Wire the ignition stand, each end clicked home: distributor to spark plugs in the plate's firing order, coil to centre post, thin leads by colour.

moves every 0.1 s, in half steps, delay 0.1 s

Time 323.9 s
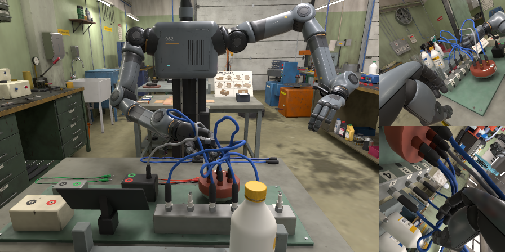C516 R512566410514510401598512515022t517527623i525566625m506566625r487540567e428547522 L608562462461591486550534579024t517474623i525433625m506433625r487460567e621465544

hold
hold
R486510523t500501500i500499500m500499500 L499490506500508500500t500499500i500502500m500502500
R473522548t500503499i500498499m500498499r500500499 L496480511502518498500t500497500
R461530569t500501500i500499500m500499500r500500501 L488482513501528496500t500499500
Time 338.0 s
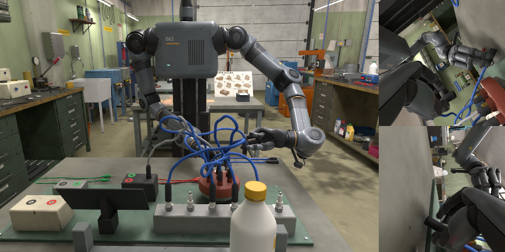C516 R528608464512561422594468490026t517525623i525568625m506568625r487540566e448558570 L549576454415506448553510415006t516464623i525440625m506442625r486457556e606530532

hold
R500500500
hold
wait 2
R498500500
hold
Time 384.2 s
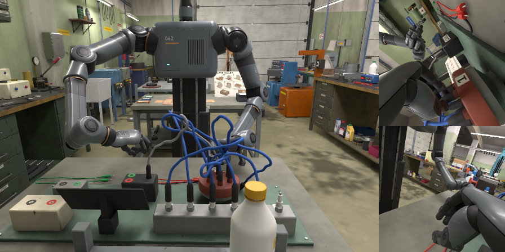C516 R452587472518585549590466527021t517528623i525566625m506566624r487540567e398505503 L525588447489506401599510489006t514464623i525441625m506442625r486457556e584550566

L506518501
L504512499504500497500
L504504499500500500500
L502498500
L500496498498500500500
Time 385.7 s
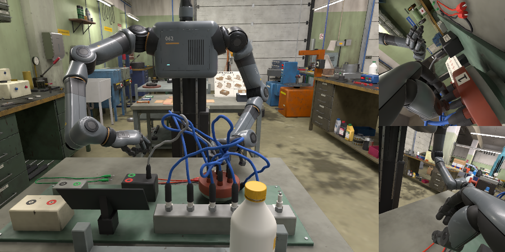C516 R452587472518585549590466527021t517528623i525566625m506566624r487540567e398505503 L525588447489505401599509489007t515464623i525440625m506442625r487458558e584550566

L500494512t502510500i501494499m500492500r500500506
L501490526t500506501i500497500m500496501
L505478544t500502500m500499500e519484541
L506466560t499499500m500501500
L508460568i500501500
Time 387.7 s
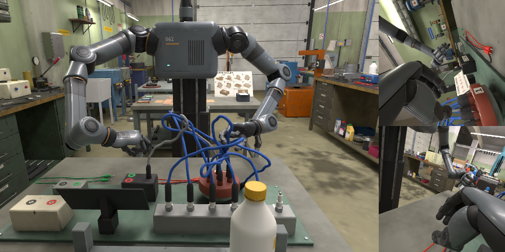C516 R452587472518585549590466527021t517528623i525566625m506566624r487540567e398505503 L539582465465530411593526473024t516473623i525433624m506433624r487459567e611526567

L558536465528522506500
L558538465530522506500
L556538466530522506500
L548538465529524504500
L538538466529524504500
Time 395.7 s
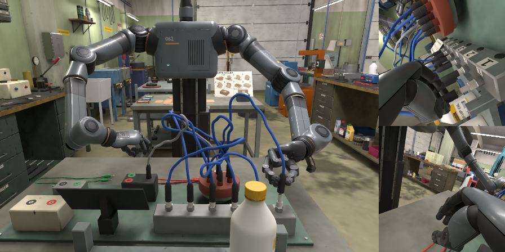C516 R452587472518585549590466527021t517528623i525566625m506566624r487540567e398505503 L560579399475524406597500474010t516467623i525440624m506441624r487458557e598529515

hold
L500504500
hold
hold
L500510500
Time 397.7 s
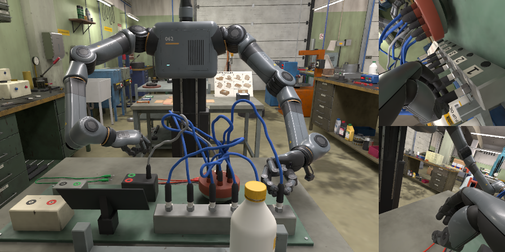C516 R452587472518585549590466527021t517528623i525566625m506566624r487540567e398505503 L560586399475524406597500474010t514467622i525440624m506440624r487458557e593532513

L500494498
hold
L500494498498500500500
Lt505468485r500499500
hold
L500496500t503475490i499513495m500513494
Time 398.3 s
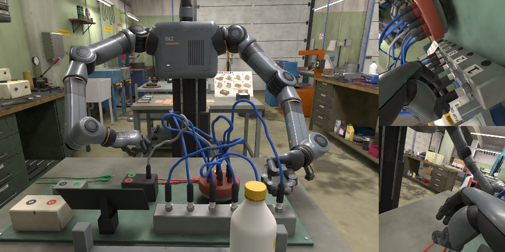C516 R452587471518585549590466527021t517528623i525566625m506566624r487540567e398505503 L560586399475524406597500474010t516467622i525440624m506440624r486458557e594532514

L500502500500500500500t501491498i500505499m500505499
L502508502502500500500t500501500i500499500m500499500r500501500
L502506500t500501500i500499500m500499500
L502500500500500500500t501501500i500498500m500498500
L504494511t501502500i500498500m500498500
L507488525t500503500i500497500m500497500
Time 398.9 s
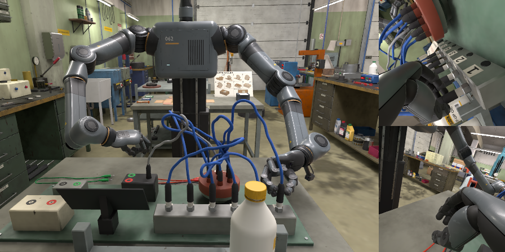C516 R452587472518585549590466527021t517528623i525566625m506566624r487540567e398505503 L560586399475524406597500474015t515469623i525438625m506438625r487458557e594532514

L513478544m500497499
L517466560i500499500
L518460566t501501500m500498500r500501505
L515462560i500499500e552470561
L510476537r500500507e532478536
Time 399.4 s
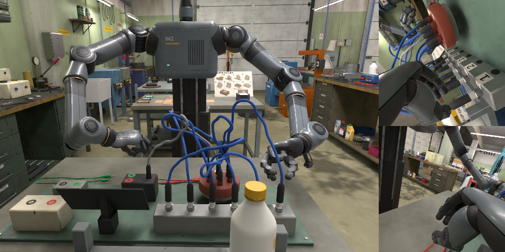C516 R452587472518585549590466527021t517528623i525566625m506566624r487540567e398505503 L563579411475524406597500474021t516472623i525435625m506435624r487459558e606528527

L502492512r500500506e511492512
hold
Lt500500501
hold
hold
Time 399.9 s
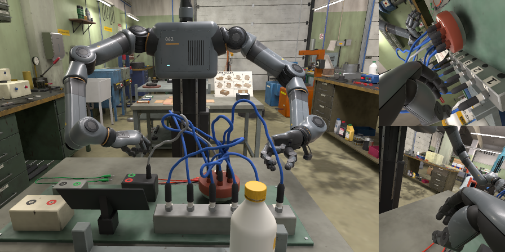C516 R452587471518585549590466527021t517528623i525566625m506566624r487540567e398505503 L564576416475524406597500474022t516472623i525434625m506434625r487459566e610525532

R496478493496494501500 L510488518507498503500t500501500i500499500m500499500
R495460485494488501500 L520478537513496503500
R494462483491480504500 L530474545522494506500
R493478487487472507500 L536480544530492508500
R492496489485468507500 L544484542533490511500
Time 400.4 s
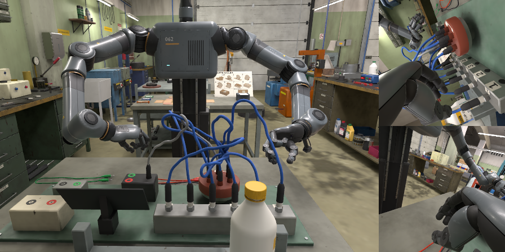C516 R451581469512587547588468536021t517528623i525566625m506566624r487540567e398501501 L568573422477532408597505477023t516473624i525433625m506433625r487459566e615519537

R491512494485466505500 L552490542533490513500
R491524494485468505500 L558496545533490513500
R491528496484468503500 L563498546533490513500
R489528498484468501500e521496485 L561498547531488514500
R489528498484468501500 L558498543532488516500
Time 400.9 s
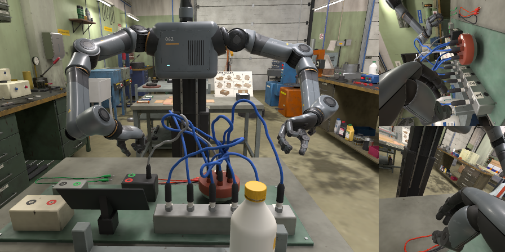C516 R447585466496593535573479565021t517528623i525566625m506566624r487540567e404499496 L582571434480557420597521491024t516473624i525433625m506433625r487459566e622503543

R489530496484468501500 L553496538532486516500
R489530496484468499500 L546494535532486516500
R487532497484468499500 L539494531530486516500
R487534499483468497500 L534492528530484514500
R490540500483468497500 L528490525530482514500
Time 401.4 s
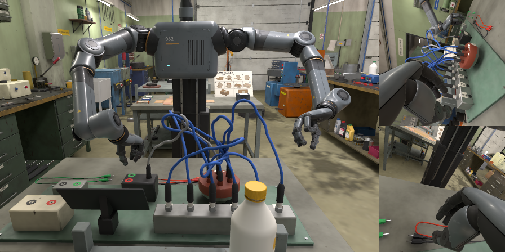C516 R444593465488598519550490586021t517528623i525566625m506566624r487540567e408499494 L596570445479575438593535512024t516473624i525433625m506433625r487459566e624491546

R490544502485468497500 L521490522528482515500
R493542504489476496500 L514490518528482517500
R496536501493486497500 L509486514528482517500
R498520500498494498500 L506486511528480515500
R498506500 L504486511528480515500
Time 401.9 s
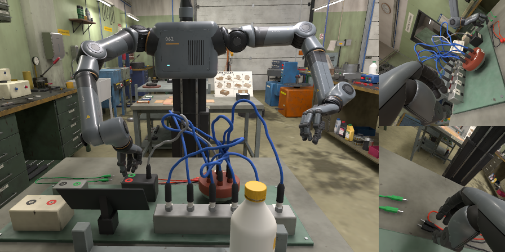C516 R442604465489599505528499596021t517528623i525566625m506566624r487540567e411502494 L601568451476586456583542537024t516473624i525433625m506433625r487459566e624482546

L505486513528480515500
L507486515528480515500
L512488516528480517500
L513488516526480517500
L518490517526480517500
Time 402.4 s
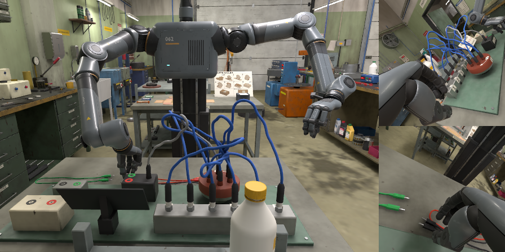C516 R441605465489599504527499596021t517528623i525566625m506566624r487540567e411502494 L602564456470592474567539563024t516473624i525433625m506433625r487459566e623473545

R500500500 L521490520524480517500
L521492522517486513500
L517494521510492508500
L510496510505496505500
hold
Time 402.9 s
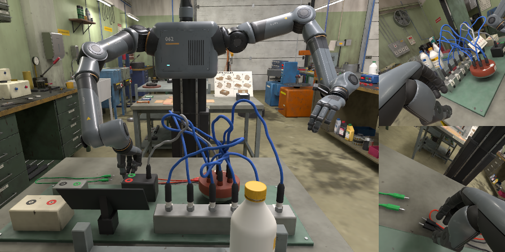C516 R441605465489599504527499596021t517528623i525566625m506566624r487540567e411502494 L607562461461591486552534578024t516473624i525433625m506433625r487459566e621466544

hold
L500500500
R500500502498498500500
R504504507492496502500
R505508515486494501500
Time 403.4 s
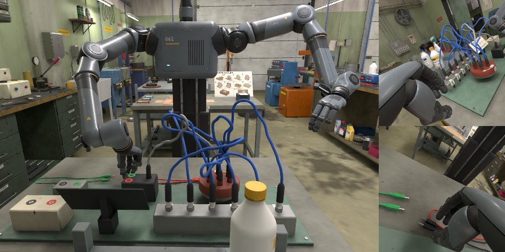C516 R442605465489599504527499596021t517528623i525566625m506566624r487540567e411502494 L608562462460591487551534579024t516473624i525433625m506433625r487459566e622466544

R504510520482494502500
R504510520480494502500
R505516523474494503500
R506524529470496502500
R508526527469498500500
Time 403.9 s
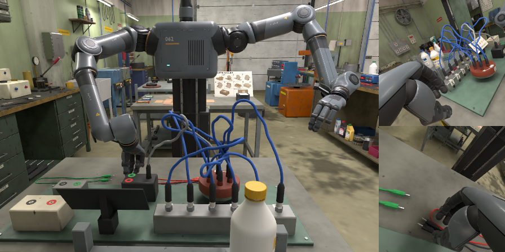C516 R443608469487598485521517596021t517528623i525566625m506566624r487540567e405497495 L608562462460591487551534579024t516473624i525433625m506433625r487459566e622466544

R506524519471500500500
R504516511484500499500
R506510511
R508506519e504496497
R511502532
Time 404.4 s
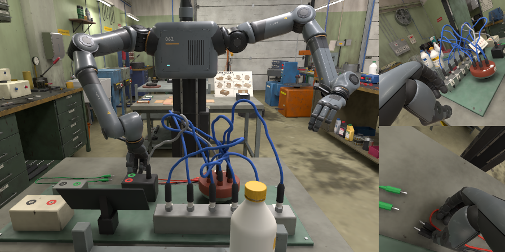C516 R444613473487593466520536591020t517528623i525565624m506565624r487540567e402495497 L608562462460591486551534579024t516473624i525433625m506433625r487459566e622466544

R513502540
R513502544i500502501m500502501
R511502545i500503501
R508500537502500500500
R501492516514500499500m500502501
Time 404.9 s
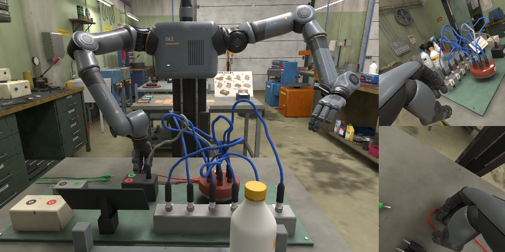C516 R448613483488593466520536591019t517528623i525564624m506565624r487540567e402493496 L608562462460591486551534579024t516473624i525433625m506433625r487459566e622466544

R492484491529502500500i500503501m500502501
R478484464535502501500i500501500
R468492443536500499500i500499499m500500499
R469500441536500499500m500499499
R482502451533502499500
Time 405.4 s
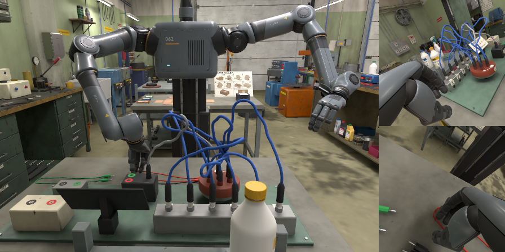C516 R444610479488599490521512597022t517528623i525567625m506566625r487540567e403497496 L608562462460591486551534579024t516473624i525433625m506433625r487459566e622466544

R494500471518500500500
R498500490506500501500
hold
hold
hold
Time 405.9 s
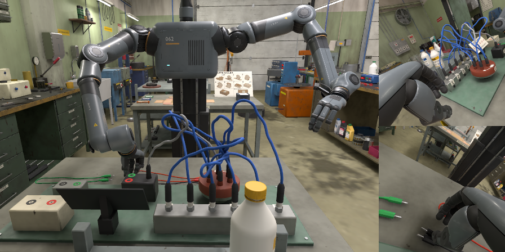C516 R442611473488599506522496598021t517528623i525565624m506566624r487540567e410504495 L608562462460591487551534579024t516473624i525433625m506433625r487459566e622466544

hold
hold
hold
R498500500
hold
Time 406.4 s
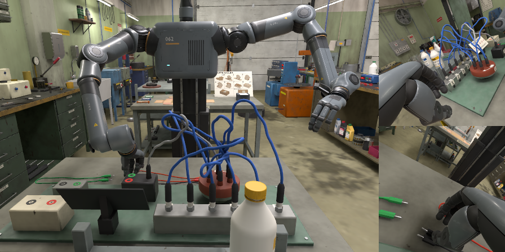C516 R442611473488599506522497598021t517528623i525565624m506566624r487540567e410504495 L608562462460591487551534579024t516473624i525433625m506433625r487459566e622466544

hold
hold
R502510500504500499500
R502518502508500498500
R506516509508500498500
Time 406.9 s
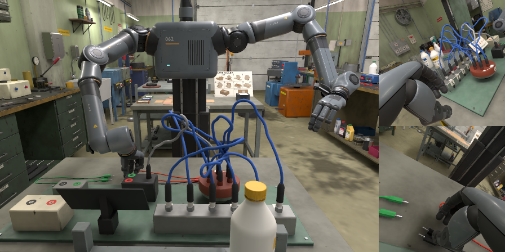C516 R442612473488599508522495597021t517528623i525565624m506566624r487540567e411505495 L608562462460591486551534579024t516473624i525433625m506433625r487459566e622466544

R505512513
R504512518500500498500t499499501
R504512520496500499500
R502510512494500501500t498502501
R501508504492498502500t497504500
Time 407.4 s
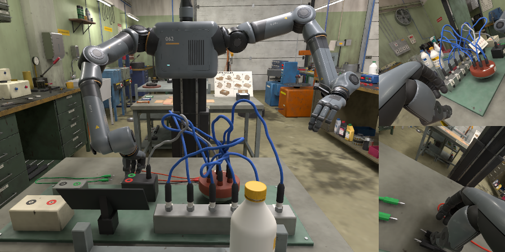C516 R443612475489599506522496597025t518524624i525565624m506566624r487540567e410506495 L608562462460591486551534579024t516473624i525433625m506433625r487459566e622467544

R502508500t497505500
R500508500500500500500t497505499
hold
Rt496503499
R503506505
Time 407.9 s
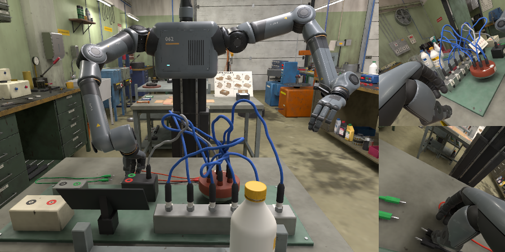C516 R442613475487599503522500597021t518528624i525565624m506566624r487540567e409504495 L608562462460591486551534579024t516473624i525433625m506433625r487459566e622466544

R505506515
R505506523
R504506528
R504504528
R503498522t500502500
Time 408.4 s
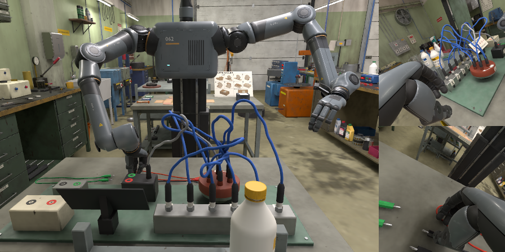C516 R444612479488599503522500598021t515528623i525565624m506566624r487540567e408503496 L608562462460591486551534579024t516473624i525433625m506433625r487459566e622466544

R500494508
R494492483t501501500
R492490463t502500500
R494492473t502498500
R498498490
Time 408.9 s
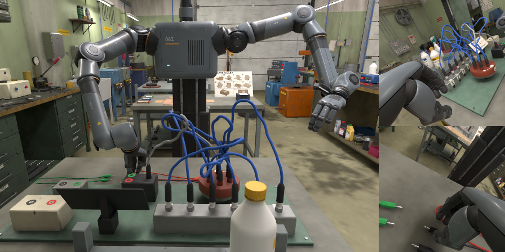C516 R443610476488599503522499598019t516530623i525566624m506566624r487540567e408503495 L608562462460591486551534579024t516473624i525433625m506433625r487459566e621466544

hold
hold
hold
hold
R507506503500484500500
R511512506500472500500
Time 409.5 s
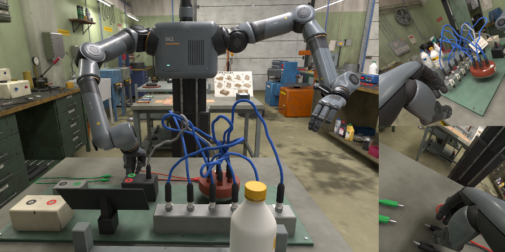C516 R443610476488599504522499598021t517528623i525566624m506566624r487540567e408503495 L608562462460591486551534579024t516473624i525433625m506433625r487459566e622466544

R509514504500480502500
R500514502
R496516501
R498514500
R498508500
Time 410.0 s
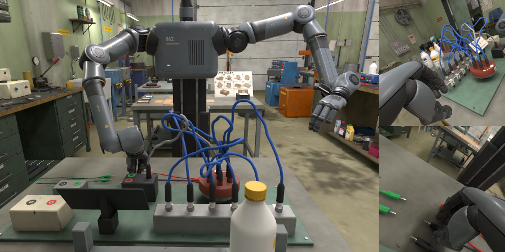C516 R444614476487599502509499600021t517528623i525566624m506565624r487540567e412505494 L608562462460591487551534579024t516473624i525433625m506433625r487459566e622466544

hold
R500506498498500500500
Rt500502500
Rt501506499i500498500m500499501r500500498
Rt501510498i500496499m500497500r500500497
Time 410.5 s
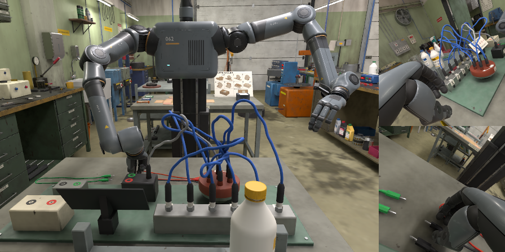C516 R444614477487599502509499600020t517528623i525566624m506565623r487540567e412505494 L608562462460591486551534579024t516473624i525433625m506433625r487459566e622466544

Rt501512497i500494499m500496499
Rm500496499r500500497
R498504498t500506498i500496499m500497499r500500497
Rt500499501i500498500m500500501
Rt500497501i500499500r500500497
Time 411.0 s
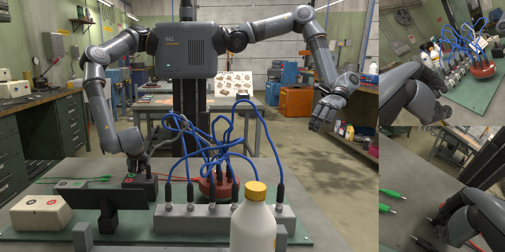C516 R444615476487599502509499600006t518539621i525562624m506561622r487540563e413505494 L608562462460591486551534579024t516473624i525433625m506433625r487459566e622466544

Rt500498501r500501498
Rt500501500i500499500r500501499
Ri500498500m500500501
Rt500503500m500499501
Rt500504499i500497499m500498500r500500499
